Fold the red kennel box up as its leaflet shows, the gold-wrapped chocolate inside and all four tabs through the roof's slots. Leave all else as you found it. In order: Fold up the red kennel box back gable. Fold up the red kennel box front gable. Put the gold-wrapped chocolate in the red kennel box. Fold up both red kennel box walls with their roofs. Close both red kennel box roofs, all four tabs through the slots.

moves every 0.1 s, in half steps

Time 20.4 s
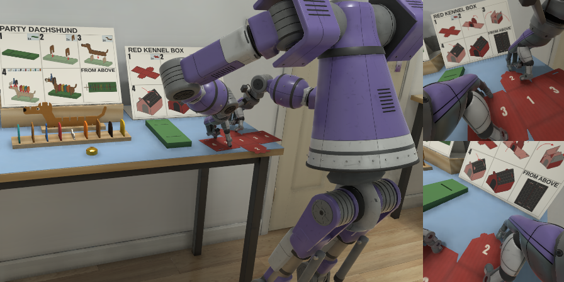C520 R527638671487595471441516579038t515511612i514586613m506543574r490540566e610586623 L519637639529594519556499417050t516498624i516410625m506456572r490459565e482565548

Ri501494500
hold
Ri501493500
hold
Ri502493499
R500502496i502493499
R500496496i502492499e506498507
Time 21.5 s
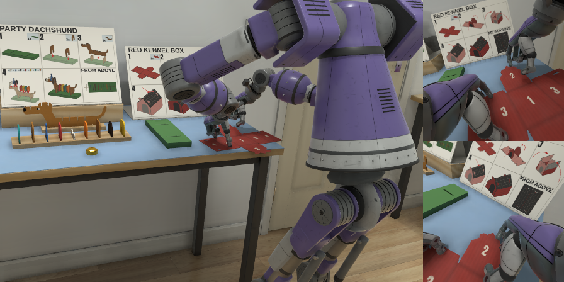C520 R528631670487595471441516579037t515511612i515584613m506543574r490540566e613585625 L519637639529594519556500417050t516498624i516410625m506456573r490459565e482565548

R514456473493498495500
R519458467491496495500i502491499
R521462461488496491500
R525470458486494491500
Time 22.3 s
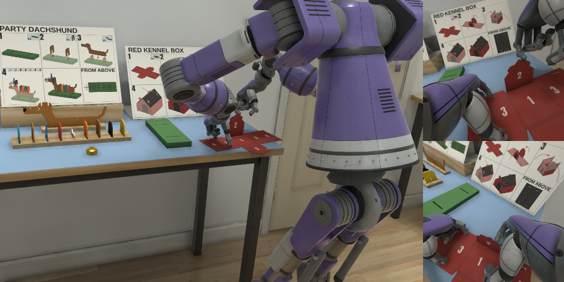C520 R538618656497591458439532573032t515511612i517574612m506543574r490540566e619586626 L519637639529594519556499417050t516498624i516410625m506456573r490459565e482565548

R522506464486496492500i499506502
R521516467488496493500i499507502
R522526465i499508502
R522538465499498497500i499510502
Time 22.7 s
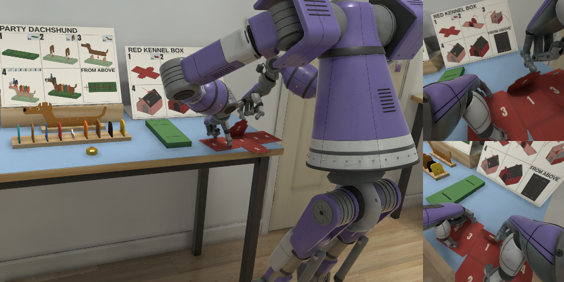C520 R543621649501588453439538570036t515511612i515581614m506543574r490540566e622588624 L519637639529594519556499417050t516498624i516410625m506456573r490459565e482565548

R518546469504502501500
R516546476507504505500i500503500
R514548480510504508500i500501499
R511546483512504509500
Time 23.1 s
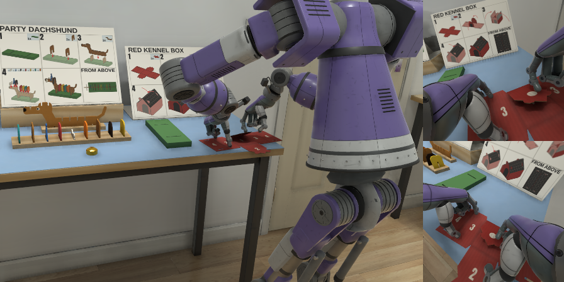C520 R546630644497591458439531573037t515511612i515585614m506543574r490540566e629592617 L519637639529594519556499417050t516498624i516410625m506456573r490459565e482565548

R508540484510504506500
R506530490509502505500i500499500
R504520495505502504500
Ri500498500
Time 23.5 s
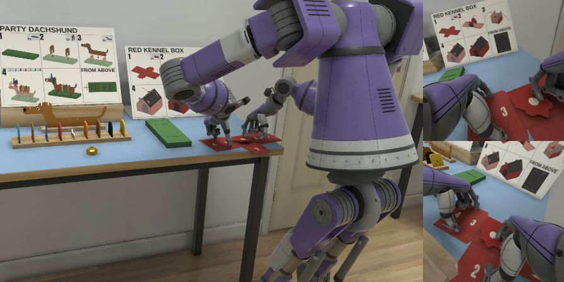C520 R547635642492593464440525576037t515511612i515584613m506543574r490540566e634594611 L519637639529594519556500417050t516498624i516410625m506456573r490459565e482565548

R501508498500500500500i499498500
Ri499498500
Ri499498500
Ri500497500
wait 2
R503504499i500498501
hold
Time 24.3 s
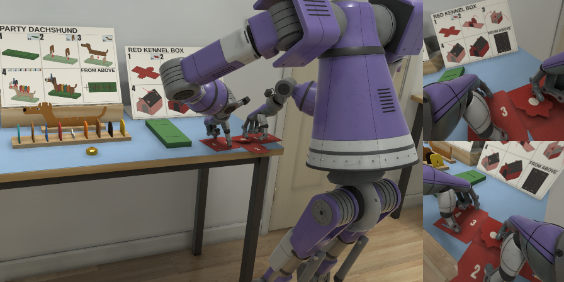C520 R547636642492593464439524576036t515511612i515582613m506543574r490540566e635594611 L519637639529594519556499417050t516498624i516410625m506456573r490459565e482565548

R507502492506502502500
R513498482516506508500i500499501
R517492472522510515500
R516490470523510517500i500501500
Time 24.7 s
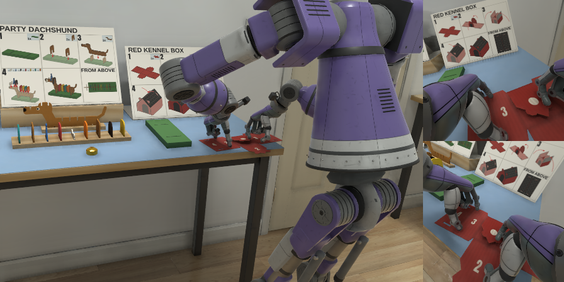C520 R549635639485595474441513580035t515511612i515581614m506543574r490540566e640596605 L519637639529594519556499417050t516498624i516410625m506456573r490459565e482565548

R515492472525508518500
R516498474526508516500
R518504475528510517500
R518508475527510519500
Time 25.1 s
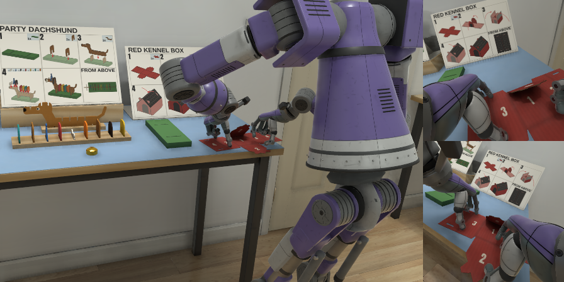C520 R552634634472596493446490584036t515511612i515582614m506543574r490540566e650596591 L519637639529594519556500417050t516498624i516410625m506456573r490459565e482565548

R517512477525510518500
R517514479525510518500
R513512482521506512500
hold
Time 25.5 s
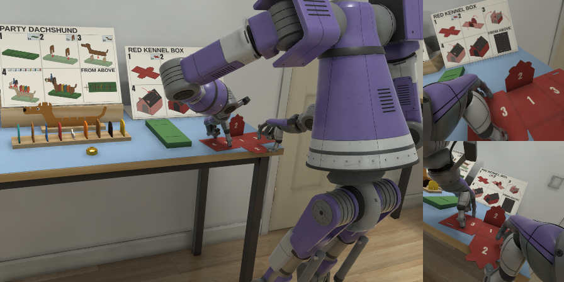C520 R555636630461591511454470583036t515511612i515582614m506543574r490540566e655595574 L519637639529594519556500417050t516498624i516410625m506456573r490459565e482565548

hold
hold
R500502500
hold
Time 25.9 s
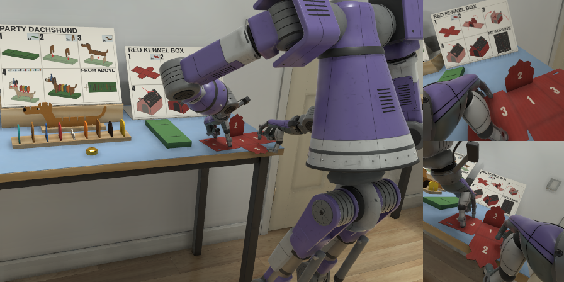C520 R555636630460591512454469583036t515511612i515582614m506543574r490540566e655595573 L519637639529594519556500417050t516498624i516410625m506456573r490459565e482565548

Re506498511
Re514496531
Re520494548
Re521492557
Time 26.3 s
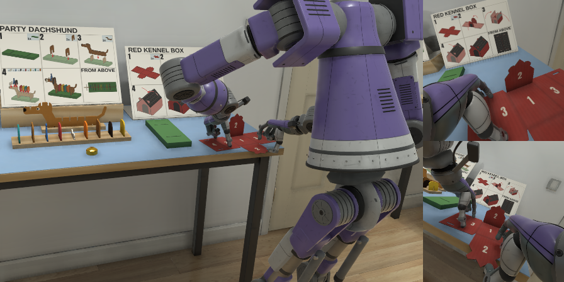C520 R556636630460591512454469583036t515511612i515582614m506543574r490540566e657594578 L519637639529594519556499417050t516498624i516410625m506456573r490459565e482565548

R502506501499502502500e517494545
R503520499503502503500e506498507
R501530498505502504500e495502479
R497526503505502504500e488504476
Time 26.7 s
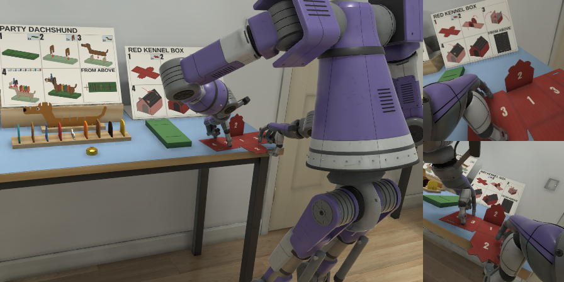C520 R556639630459590515456466583036t515511612i515582614m506543574r490540566e658594581 L519637639529594519556500417050t516498624i516410625m506456573r490459565e482565548

R491520512504502501500e486506491
R486510520e484508509
R484494524e488506521
R489472517e498500523
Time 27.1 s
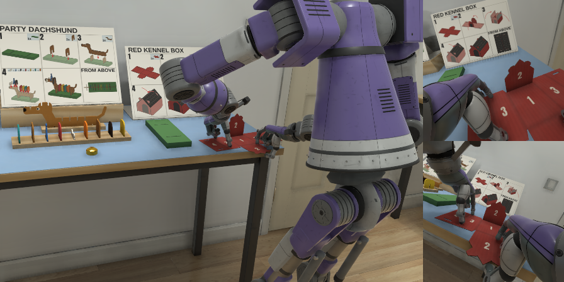C520 R553641633458589517457464583036t515511612i515582614m506543574r490540566e655595582 L519637639529594519556499417050t516498624i516410625m506456573r490459565e482565548

R493456512e504498523
R493448512e505498526
R489448517e499498530
R484446526e490500537
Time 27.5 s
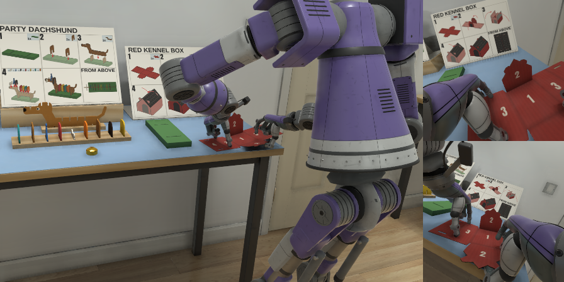C520 R552631636458589517456464583036t515511612i515582614m506543574r490540566e656595587 L519637639529594519556499417050t516498624i516410625m506456573r490459565e482565548

R476448534502500501500e482502540
R474456539501500503500e476504540
R472464545505502504500e472504534
R471472547512504509500e470506516
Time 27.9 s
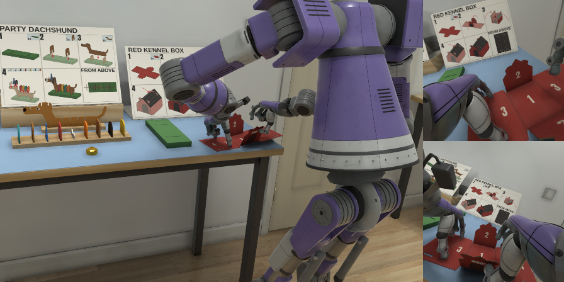C520 R547622643457588518457462582036t515511612i515582614m506543574r490540566e651595595 L519637639529594519556499417050t516498624i516410625m506456573r490459565e482565548

R471482547519506512500t499500500e470510495
R475490542524508516500e468514473
R481502533526510516500t499501500e467516453
R487518523525510518500e464516437
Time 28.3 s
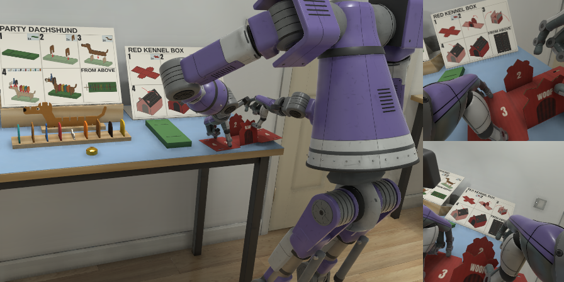C520 R541619653450580534467446577036t514511612i515582614m506543574r490540566e644598591 L519637639529594519556500417050t516498624i516410625m506456573r490459565e482565548

R493532512524508516500e466514433
R500540504522508515500e467510436
R501540498519506512500t501500500e472506451
R501536496512504507500e484502479
